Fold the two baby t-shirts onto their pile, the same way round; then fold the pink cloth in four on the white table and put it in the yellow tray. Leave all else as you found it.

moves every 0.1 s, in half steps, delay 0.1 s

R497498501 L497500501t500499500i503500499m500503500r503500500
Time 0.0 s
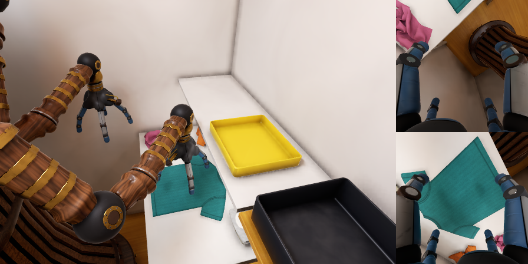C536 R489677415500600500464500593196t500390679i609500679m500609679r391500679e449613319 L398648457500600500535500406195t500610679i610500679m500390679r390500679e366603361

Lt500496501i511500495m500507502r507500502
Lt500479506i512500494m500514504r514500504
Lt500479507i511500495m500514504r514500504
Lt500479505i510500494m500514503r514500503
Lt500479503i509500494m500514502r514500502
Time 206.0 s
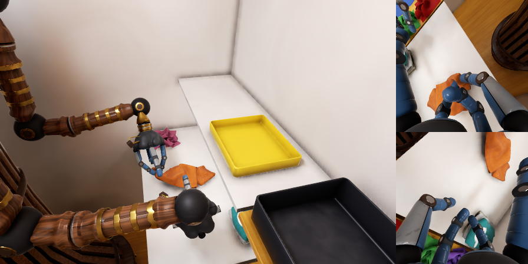C536 R505677359507589546594480526050t500465679i646500658m500535679r512500662e397629318 L458679416523582447408501460001t500506676i639500661m501485681r526500613e343629422

Rr508500491
Rr506500492
R497498501r504500494
R496498509r503500495 L497500501
R496500518501500503500r502500495 L499502502
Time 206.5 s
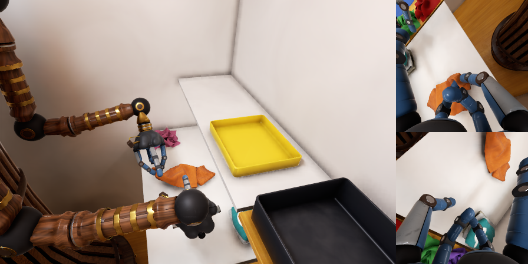C536 R505677360507589546594480526050t500465679i646500658m500535679r523500648e397629318 L458679416523582447408500460001t500506676i639500661m501485681r526500613e343629422

R496502529505500504500r501500496 L499504502
R494504539506500505500r501500496 L499504502498500499500
R494506548506500505500r501500496 L498506504
R492506556506500507500r501500496 L498506504498500499500
R491510559507500508500r501500496 L498508504496500498500
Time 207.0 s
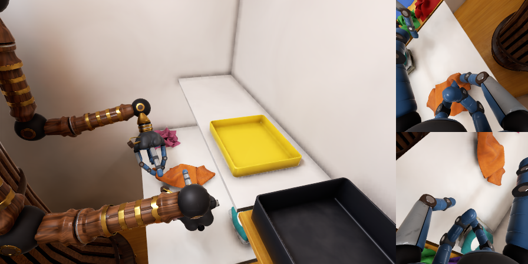C536 R503678370502587550595483525050t500465679i646500658m500535679r526500641e400629320 L459681416523581447408500460001t500506676i639500661m501485681r526500613e343629422

R489512559507500508500r501500496 L498508504
R487514558507502508500r501500496 L499508502498500499500
R489514559507502508500r501500496 L499508502498500499500
R489516559507500508500r501500496 L500508504496500498500
R489516559506500507500r500500496 L500508504
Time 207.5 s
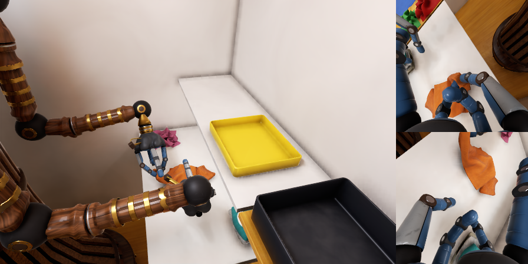C536 R501682385496584554596489524050t500465679i646500658m500535679r527500636e402628321 L459683417524580445408500460001t500506676i639500661m501485681r526500613e343629423

R485518557506502507500r500500496 L500508504499500497500
R486518555506502505500r500500496 L498508504499500497500
R487520553506502505500r500500496 L499508502496500498500
R487524553506502507500r500500496 L499508502
R487528553506502507500r500500496 L500508504498500499500
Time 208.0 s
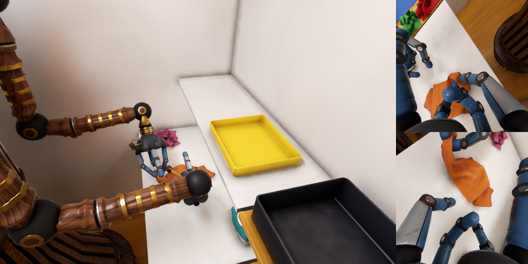C536 R498688402491580559597495522050t500465679i646500658m500535679r527500628e407628324 L459686418525578442408500461001t500506676i639500661m501485681r526500613e344629423

R486528551506502507500r500500496 L500506504498500499500
R487524543505504504500r500500496 L501506503498500499500
R492520533503504503500r500500496 L499506502
R491516525503502503500r500500496 L499504502
R493512516r500500496
